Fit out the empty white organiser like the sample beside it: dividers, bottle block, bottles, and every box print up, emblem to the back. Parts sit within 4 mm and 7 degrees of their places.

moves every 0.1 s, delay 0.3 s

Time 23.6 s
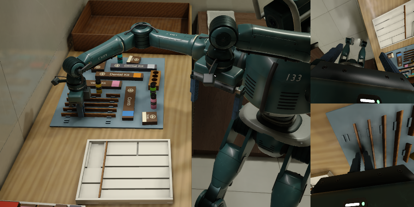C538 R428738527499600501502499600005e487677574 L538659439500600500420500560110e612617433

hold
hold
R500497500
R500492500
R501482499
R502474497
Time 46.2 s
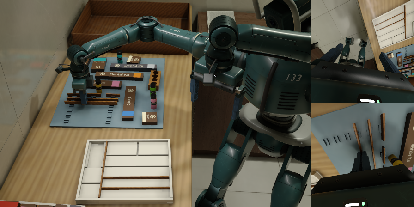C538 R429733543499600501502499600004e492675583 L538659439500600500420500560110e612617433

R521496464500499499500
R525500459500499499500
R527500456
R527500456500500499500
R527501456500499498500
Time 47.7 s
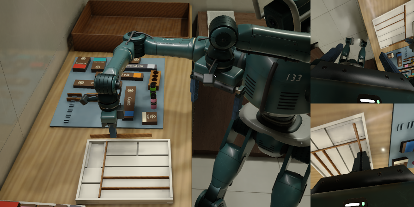C538 R467726479502600501500499600004e480678551 L538659439500600500420500560110e612617433

R513508478
R508513487
R503512494
R501508498
hold
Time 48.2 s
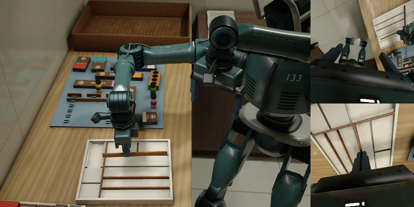C538 R477728462504600501499499600004e479681536 L538659439500600500420500560110e612617433

hold
hold
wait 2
R500503500
R500505500
R500506500
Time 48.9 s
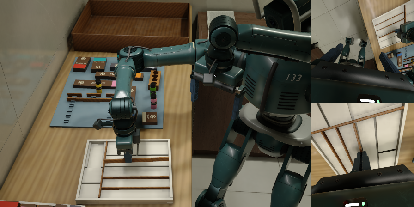C538 R478731460504600500499500600004e479681536 L538659439500600500420500560110e612617433

R500506500
R499505500
R498504500
R499505500
R500506500500500501500
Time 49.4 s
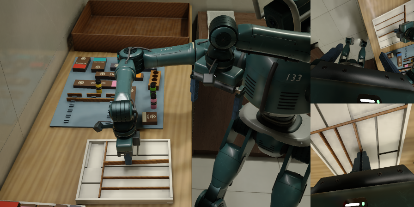C538 R478734460504600500499500600004e479682536 L538659439500600500420500560110e612617433

R501506500499500502500
R501506500499500503500
R500506500500500503500
R500505500
hold
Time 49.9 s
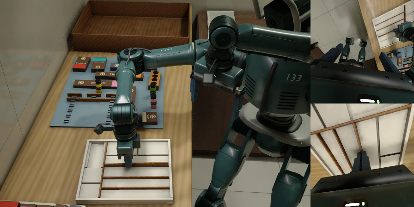C538 R478737460501600499499501600004e479683536 L538659439500600500420500560110e612617433

hold
R500500500500500500512
hold
R500500500
hold
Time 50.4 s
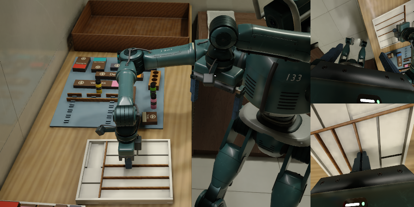C538 R478738460499600500499500600008e479684536 L538659439500600500420500560110e612617433

hold
hold
hold
R500497500
R500492500
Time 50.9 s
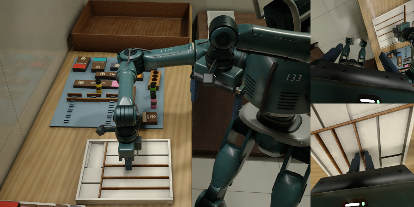C538 R478738460499600500499500600016e479684536 L538659439500600500420500560110e612617433

R500482501
R498474504500500500503
R494475511
R489481520
R483489532
R478496541e502493537
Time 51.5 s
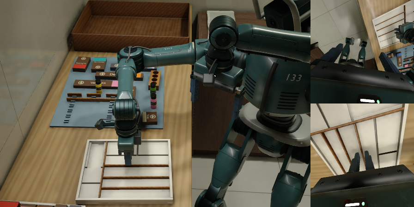C538 R477729462499600500499500600019e479680538 L538659439500600500420500560110e612617433

R475500545e505493540
R474500546500501500500
R474500547
R475501547
R475500547501501500500
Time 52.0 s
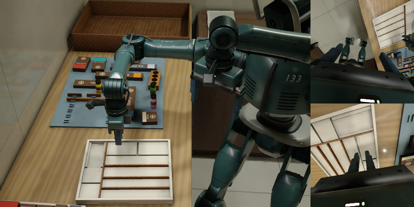C538 R466725482499600500499500600019e481677559 L538659439500600500420500560110e612617433

R474500547
R474500547
R474500547
R474500547500501500500
R474500547
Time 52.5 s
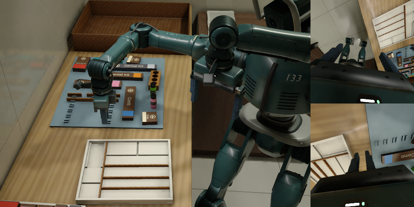C538 R452726509500600500501500600019e488676576 L538659439500600500420500560110e612617433

R475500547
R475500546
R476500542
R479501538
R485503527501501500500
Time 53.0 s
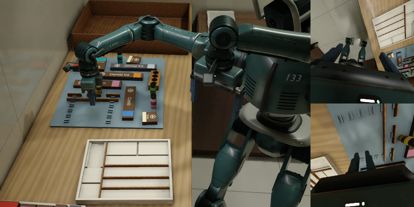C538 R438726535500600500502500600019e494674586 L538659439500600500420500560110e612617433

R491504517
R496506507
R499507502500500501500
R500505500
hold
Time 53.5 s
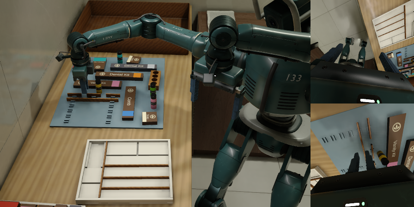C538 R429727551500600501502499600019e495674587 L538659439500600500420500560110e612617433

hold
hold
hold
R500502500
R500504499
R500510499
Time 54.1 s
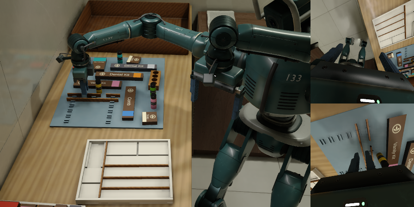C538 R429729551500600501502499600019e495674587 L538659439500600500420500560110e612617433

R500515500
R500517500
R500516500
R500512500
R500506500
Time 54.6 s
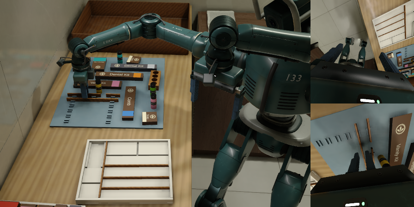C538 R429735551500600501502499600019e495674587 L538659439500600500420500560110e612617433

R500502500
hold
R500500500500500500481
hold
hold
hold
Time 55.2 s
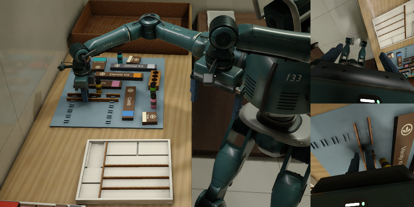C538 R429738551500600501502499600019e495674586 L538659439500600500420500560110e612617433

hold
hold
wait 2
R500497500
R500491500
R501482499
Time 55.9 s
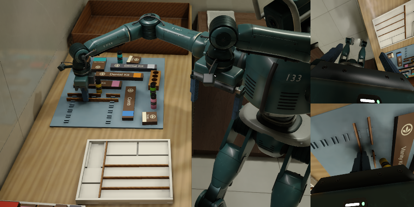C538 R429738551500600501502499600004e495674586 L538659439500600500420500560110e612617433

R502475497
R507476489
R513481480500500499500
R520490469500499499500
R525497460500499499500
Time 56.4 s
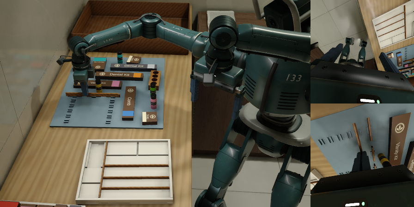C538 R430728549499600501502499600004e495674587 L538659439500600500420500560110e612617433

R528500456
R529500455500499498500
R529500455
R529501455
R529500454499500499500e487503480
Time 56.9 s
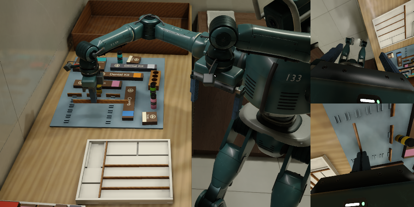C538 R444726527501600501501499600004e493675583 L538659439500600500420500560110e612617433

R529500455e487501477
R529500455500499499500e486502474
R529500455500499499500e486503470
R529500454e487503467
R528500455499499499500
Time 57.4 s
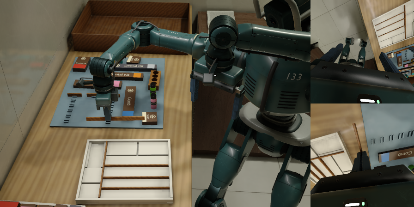C538 R460726502502600501500499600004e486676571 L538659439500600500420500560110e612616432

R527500458
R524502463500500499500
R517507473500500499500
R509512484
R504513493
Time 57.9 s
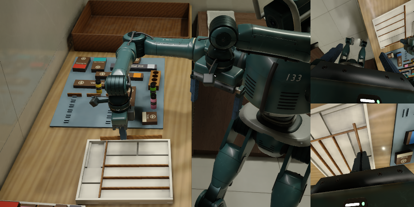C538 R475726478504600500499500600004e480678552 L538659439500600500420500560110e612617433

R501509498
R500504500
hold
hold
hold
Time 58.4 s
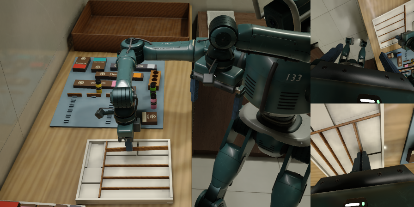C538 R478731473504600500499500600004e479680548 L538659439500600500420500560110e612617433

hold
R501503500
R501506500
R500506500
R499505500
R499505500
R499504500
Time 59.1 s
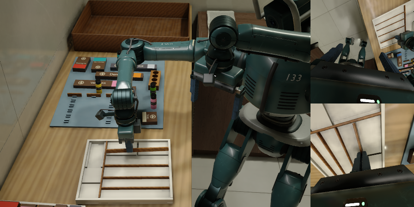C538 R478733473504600500499500600004e480681549 L538659439500600500420500560110e612617433

R499505500
R500506500500500501500
R501506500500500502500
R501506500500500503500
R500506500
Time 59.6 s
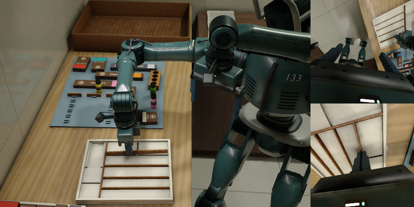C538 R477736473503600500499500600004e480682549 L538659439500600500420500560110e612617433

R500504500500500502500
R500502500
hold
hold
R500501500500500500512
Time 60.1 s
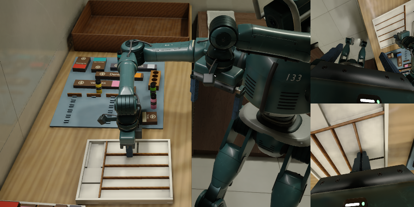C538 R478738473499600500499500600004e480682549 L538659439500600500420500560110e612617433

hold
hold
hold
hold
hold
hold
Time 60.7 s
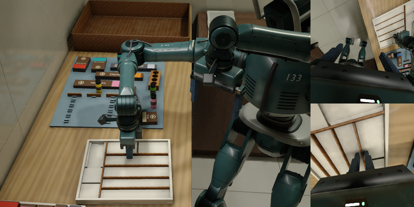C538 R478738473499600500499500600016e480682549 L538659439500600500420500560110e612617433

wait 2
R500496500
R500492500
R500483501
R499476503500500500503
R497478511
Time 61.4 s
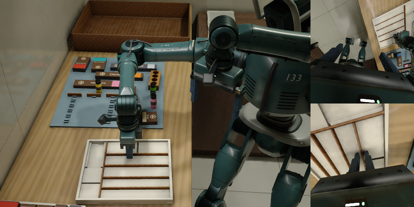C538 R478737473499600500499500600016e480682549 L538659439500600500420500560110e612617433

R495484521
R491491533500500501500
R488497543500500502500
R487500548500500502500
R487500550500501501500
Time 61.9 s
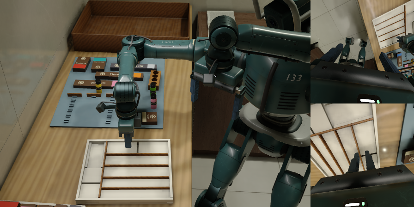C538 R476727480499600500499500600019e481678558 L538659439500600500420500560110e612617433

R487500550500501501500
R487500551500501502500
R487500550501501502500
R486500550501500502500
R486500550500500502500e528497532
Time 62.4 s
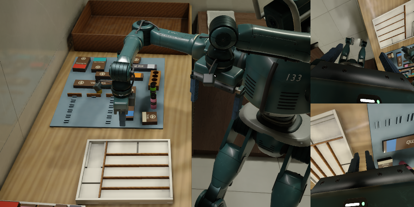C538 R469727508496600499500501600019e492675583 L538659439500600500420500560110e612617433

R486500551e529497528
R486500551500501502500e529496525
R487500550
R488500545500501502500
R489500539
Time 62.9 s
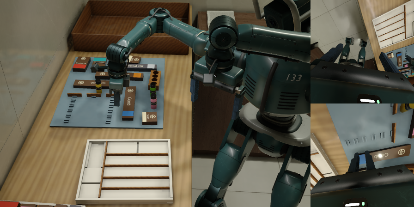C538 R461727536493600500501500600019e509672600 L538659439500600500420500560110e612617433

R493502528501500501500
R496505517
R498507507
R499507502
hold
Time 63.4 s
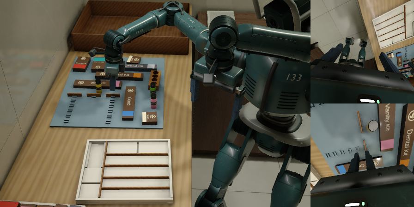C538 R456728557490600500502500600019e518670607 L538659439500600500420500560110e612617433

R500501500
hold
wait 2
R500502500
R500504500
R500508500
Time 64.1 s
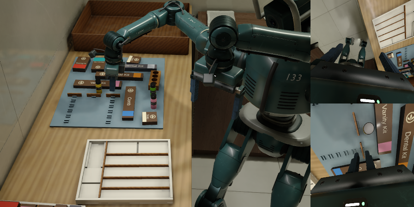C538 R456730558490599501502499600019e518670607 L538659439500600500420500560110e612617433

R500512499
R500514500
R500514500e498504499
R500510500
R499505500
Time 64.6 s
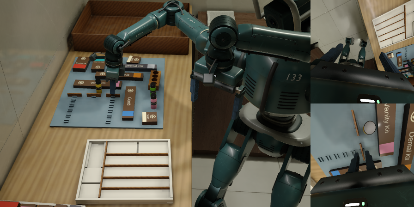C538 R456735558490600501502499600019e518669606 L538659439500600500420500560110e612617433

R500502500
hold
R500500500500500500481
R500500500
hold
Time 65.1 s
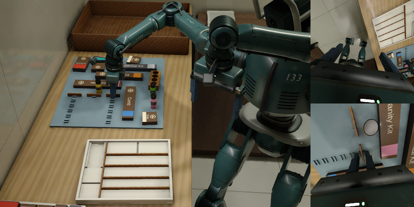C538 R456738558490599501502499600019e518670606 L538659439500600500420500560110e612617433

hold
hold
hold
R500496500
R500491500
R500483499
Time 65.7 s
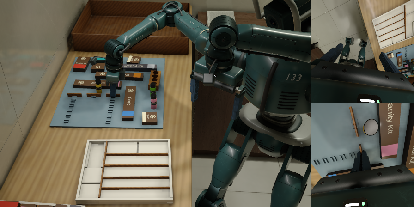C538 R456738558490599501502499600004e518670606 L538659439500600500420500560110e612617433

R500475496
R500476487
R499482476500499499500
R497491464
R497498454500500499500
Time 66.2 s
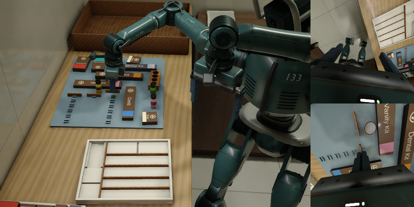C538 R456729557490599501502500600004e517670606 L538659439500600500420500560110e612617433

R497500448500500499500
R496500447500500499500
R497500446500499498500
R497500447
R497500446499500499500
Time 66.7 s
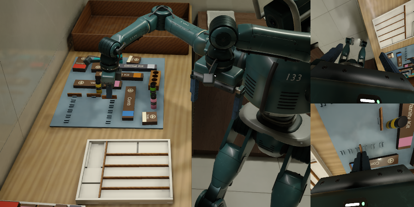C538 R454726533492600501501499600004e500672592 L538659439500600500420500560110e612617433

R497500446499500499500
R497500447500499499500
R497500446500499499500e480504451
R497500446500500499500e484502449
R496499447500500499500e489501451
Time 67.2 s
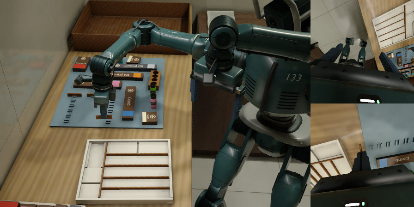C538 R452726503495600500500500600004e485677569 L538659439500600500420500560110e612617433

R497500446499500499500
R497500447499500499500
R497500447499499499500
R497500446500499499500
R497501450500500499500
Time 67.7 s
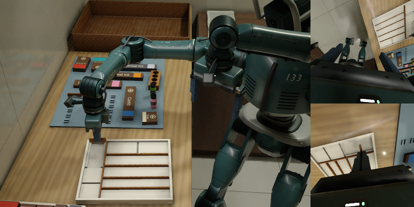C538 R450725473498600501500499600004e479678540 L538659439500600500420500560110e612617433

R497502456
R497508470499500500500
R498513482
R498513492
R499509498
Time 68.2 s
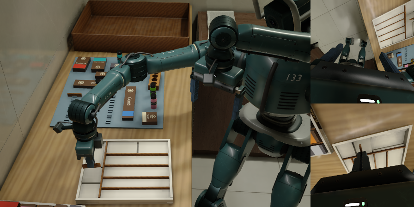C538 R449726446500600501499499600004e484678511 L538659439500600500420500560110e612617433

R500505500
hold
hold
hold
hold
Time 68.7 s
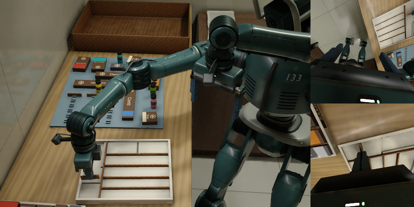C538 R448731443500600500499500600004e485679509 L538659439500600500420500560110e612617433

R500502500
R500504500501499500500
R500505500
R500505500
R499505500
R499504500
R500505500500500502500
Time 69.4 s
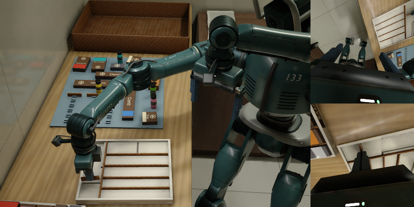C538 R448733443500600501498499600004e485680508 L538659439500600500420500560110e612617433

R500506500500500503500
R500507500499500505500
R501506500499500506500
R501505500500500505500
R501504500500500504500
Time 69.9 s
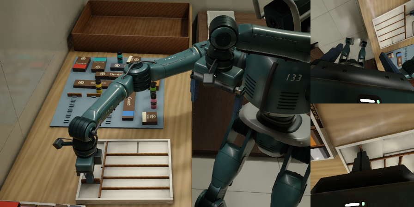C538 R448736443496600501498499600004e485682510 L538659439500600500420500560110e612617433

hold
R500501500500500501500
hold
hold
R500501500500500500512
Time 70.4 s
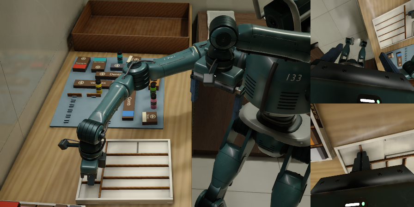C538 R449737443488599500498500600004e484682513 L538659439500600500420500560110e612617433

hold
hold
hold
hold
hold
R500497500
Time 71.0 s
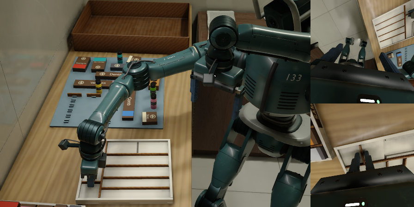C538 R449738443488599500498499600016e484683513 L538659439500600500420500560110e612617433

R500492500
R500484501
R499478503500500500503
R498478509
R498483518
R496491530500500499500
R494498540500501498500
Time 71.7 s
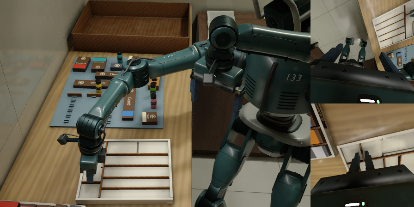C538 R448730444488599500498500600016e483679515 L538659439500600500420500560110e612617433

R493500547
R493500549
R493500550501500498500
R493500551501501498500
R493500551500501498500
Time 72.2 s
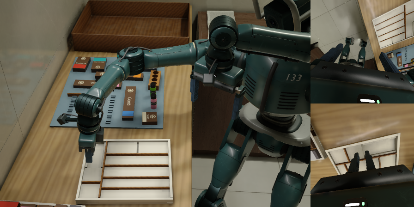C538 R446727465490599500499500600019e479679537 L538659439500600500420500560110e612617433

R493500550
R493500549500500498500
R493501550
R493500550500501498500
R493500550
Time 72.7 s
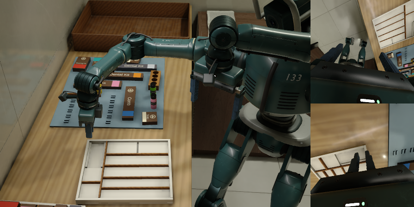C538 R442727493493600500500500600019e482678561 L538659439500600500420500560110e612617433

R493500550501501499500
R493500550
R493500549500500498500
R493500550500501498500
R493500550500501499500
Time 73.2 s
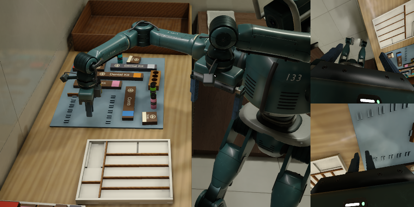C538 R438727521496600501501499600019e490675580 L538659439500600500420500560110e612617433

R493500549500501499500
R494500544e511500515
R494501538500500499500
R496503526
R498505515501500499500
